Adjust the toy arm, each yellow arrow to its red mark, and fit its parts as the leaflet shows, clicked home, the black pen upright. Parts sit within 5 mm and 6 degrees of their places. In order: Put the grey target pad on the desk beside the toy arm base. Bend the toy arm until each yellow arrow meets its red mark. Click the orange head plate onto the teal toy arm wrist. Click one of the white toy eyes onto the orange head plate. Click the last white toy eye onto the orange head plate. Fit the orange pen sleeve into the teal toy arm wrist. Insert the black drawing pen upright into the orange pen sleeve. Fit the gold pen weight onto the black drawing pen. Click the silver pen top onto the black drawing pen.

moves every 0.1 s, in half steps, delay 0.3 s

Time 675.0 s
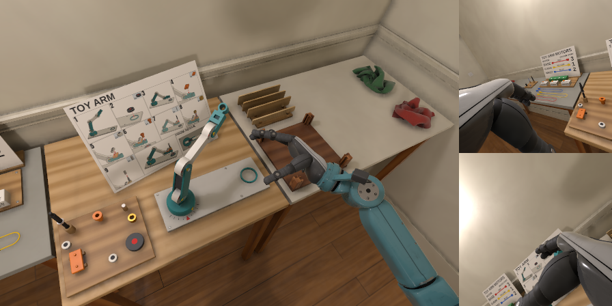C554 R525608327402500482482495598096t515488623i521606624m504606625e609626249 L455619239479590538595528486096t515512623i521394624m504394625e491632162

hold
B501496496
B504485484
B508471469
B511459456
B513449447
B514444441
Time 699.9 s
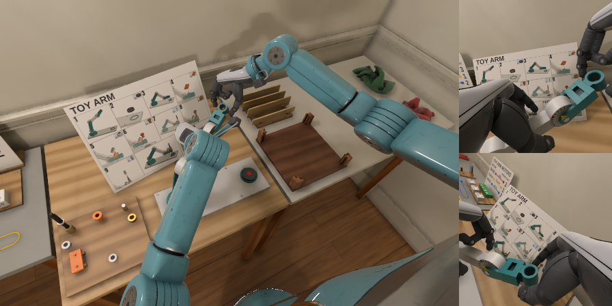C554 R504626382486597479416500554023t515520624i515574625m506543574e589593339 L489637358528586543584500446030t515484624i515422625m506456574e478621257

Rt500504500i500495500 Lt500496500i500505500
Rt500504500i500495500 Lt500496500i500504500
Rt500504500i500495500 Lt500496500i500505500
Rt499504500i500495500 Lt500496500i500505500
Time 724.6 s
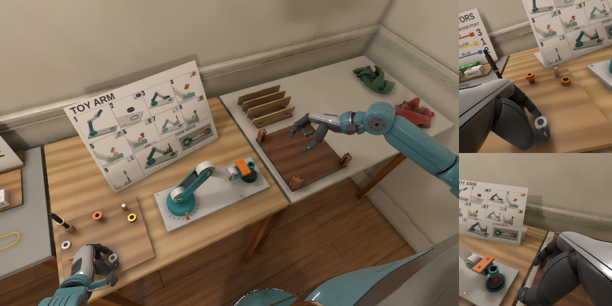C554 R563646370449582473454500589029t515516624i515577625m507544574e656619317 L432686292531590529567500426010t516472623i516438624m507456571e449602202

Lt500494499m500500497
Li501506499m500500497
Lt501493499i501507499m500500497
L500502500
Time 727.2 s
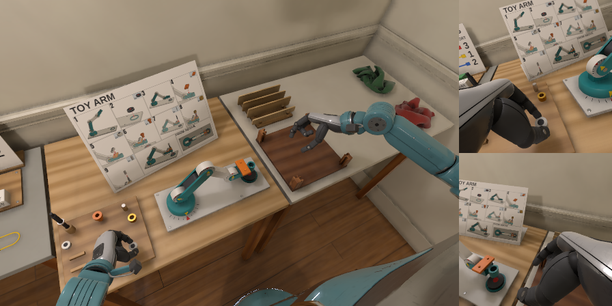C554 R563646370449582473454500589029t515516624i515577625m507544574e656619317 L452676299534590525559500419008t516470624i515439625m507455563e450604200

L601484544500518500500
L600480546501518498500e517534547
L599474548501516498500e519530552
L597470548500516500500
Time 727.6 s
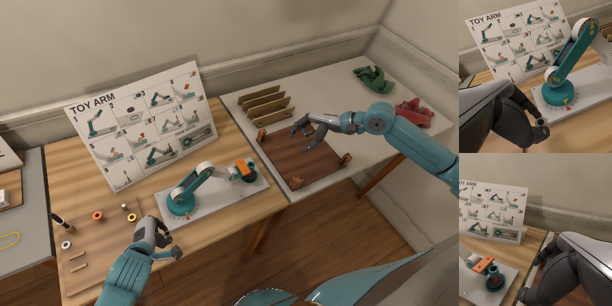C554 R563646370449582473454500589029t515516624i515577625m507544574e656619317 L471674307536591522551500414008t516470624i515439625m507455563e454611205

L595466547500516500500
L594464549500516500500
L592462553500516500500
L587464561500516500500
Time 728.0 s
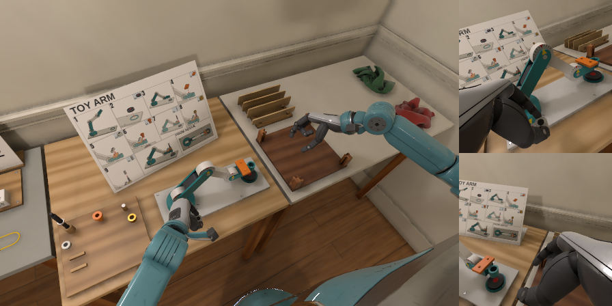C554 R563646370449582473454500589029t515516624i515577625m507544574e656619317 L492669317539590517540500408008t516470624i515439625m507455563e458618215

L577466571500518500500
L562472584500518500500
L548478597500518500500e530482605
L532488606501516498500
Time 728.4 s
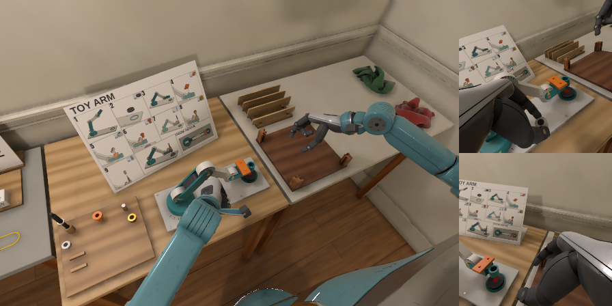C554 R563646370449582473454500589029t515516624i515577625m507544574e656619317 L512660330541591512527500404008t516470624i515439625m507455563e466623235

L516494608501516498500
L506504602500514500500
L502512589502512501500
L500522556
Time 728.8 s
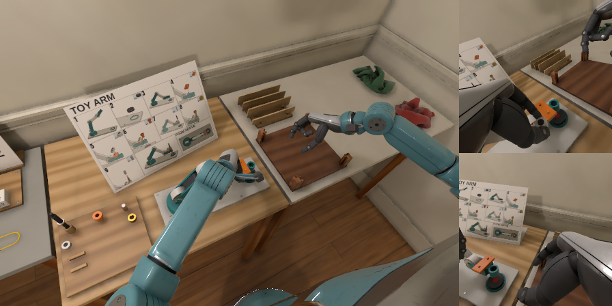C554 R563646370449582473454500589029t515516624i515577625m507544574e656619317 L520657351543590506515500401008t516470624i515439625m507455563e474618257

L499528522503502499500
L497524505
L499514502
hold
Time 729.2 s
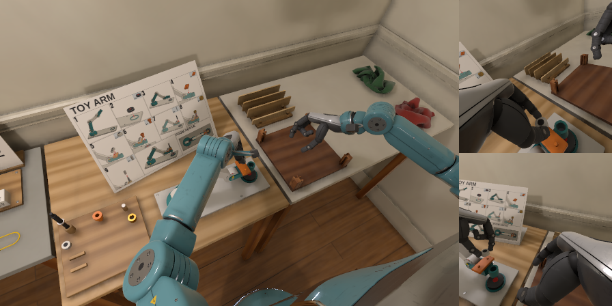C554 R563646370449582473454500589029t515516624i515577625m507544574e656619317 L521660364543590504509500400008t516470624i515439625m507455563e480614268

hold
hold
L498502499
hold
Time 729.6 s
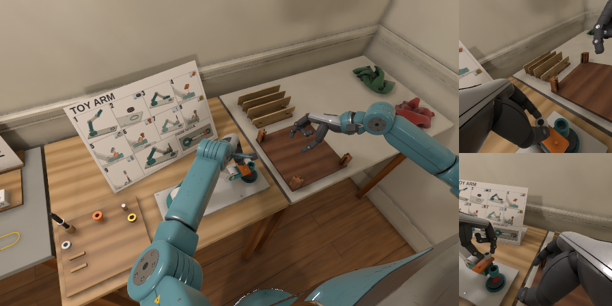C554 R563646370449582473454500589029t515516624i515577625m507544574e656619317 L521663364543590505509501400008t516470624i515439625m507455563e482615268

L498504499499500502500t500489497
L497510501497500501500
L497516501497500501500
L498518499
L498514499
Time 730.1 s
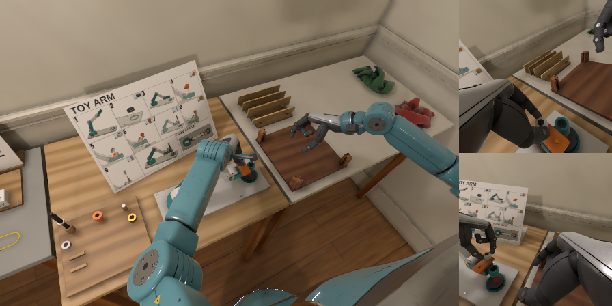C554 R563646370449582473454500589029t515516624i515577625m507544574e656619317 L520664364542591504509500400008t515470624i515439625m507455563e482615268

L498510499
hold
hold
hold
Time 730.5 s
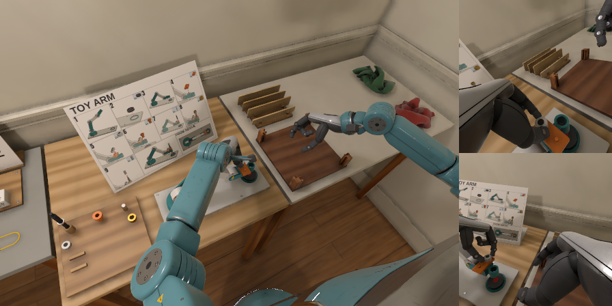C554 R563646370449582473454500589029t515516624i515577625m507544574e656619317 L520666364542591504509500400008t515470624i516439625m507455563e483615268

L498500499
L498496499
hold
hold
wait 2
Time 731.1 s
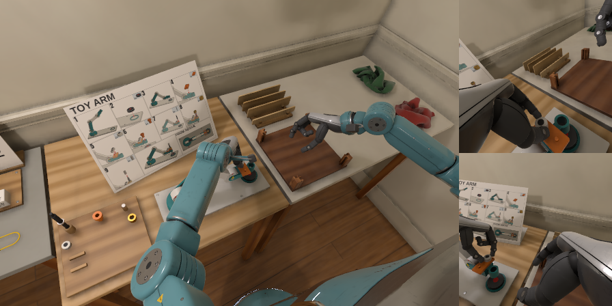C554 R563646370449582473454500589029t515516624i515577625m507544574e656619317 L520666364542591503509499400008t515470624i516439625m507455563e483615268

L500496500
L500492500
L500492500
hold
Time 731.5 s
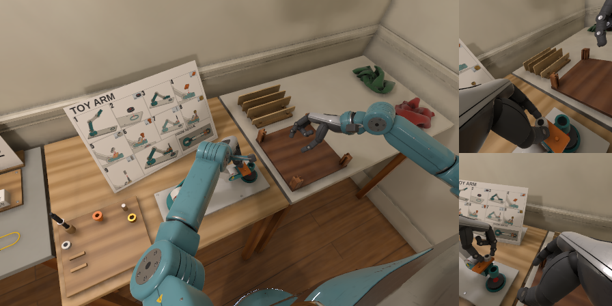C554 R563646370449582473454500589029t515516624i515577625m507544574e656619317 L520666364542591503509499400008t515470624i516439625m507455563e483615268

hold
hold
L500504500
L500510500
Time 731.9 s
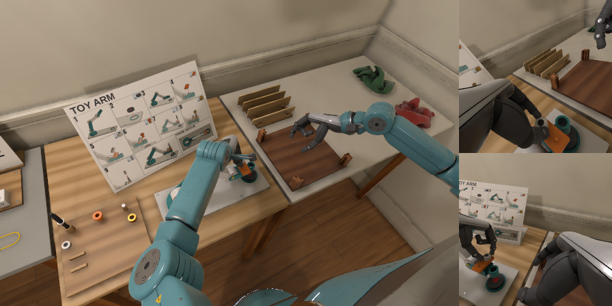C554 R563646370449582473454500589029t515516624i515577625m507544574e656619317 L520665364542591503509499400008t515470624i516439625m507455563e482615268

L500512500
L500512500
hold
hold
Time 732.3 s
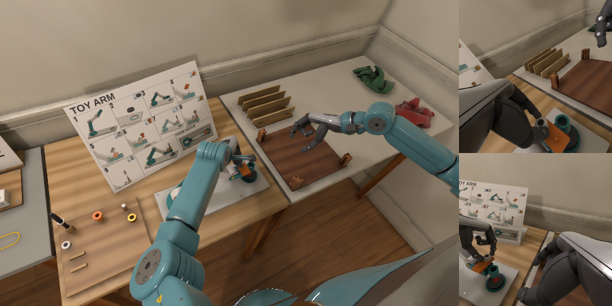C554 R563646370449582473454500589029t515516624i515577625m507544574e656619317 L520666364542591503509499400008t515470624i516439625m507455563e483615268

hold
L498500499
L498496499
hold
L500498500
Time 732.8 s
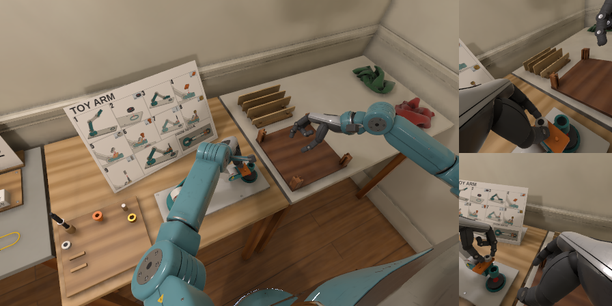C554 R563646370449582473454500589029t515516624i515577625m507544574e656619317 L520666364542591503509500400008t515470624i516439625m507455563e483615268

hold
hold
L500494500
L500490500
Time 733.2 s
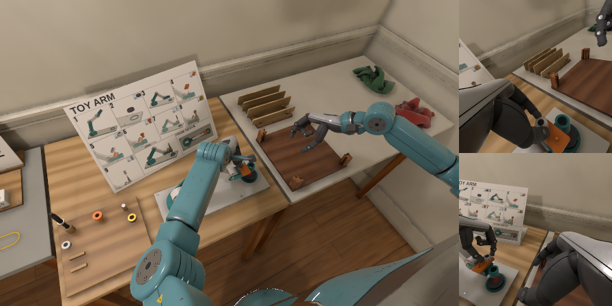C554 R563646370449582473454500589029t515516624i515577625m507544574e656619317 L520666364542591503509499400009t515470624i516439625m507455563e483615268

hold
hold
hold
L500506500
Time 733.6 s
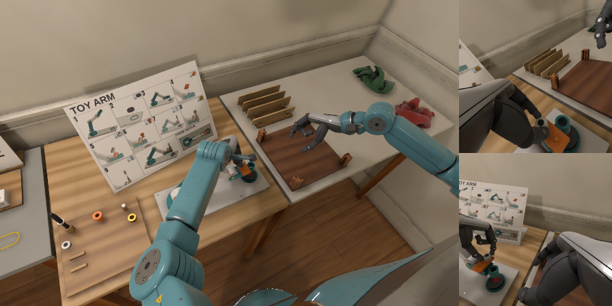C554 R563646370449582473454500589029t515516624i515577625m507544574e656619317 L520665364542591503509499400008t515470624i516439625m507455563e483615268

L500510500
L500512500
L500512500
hold
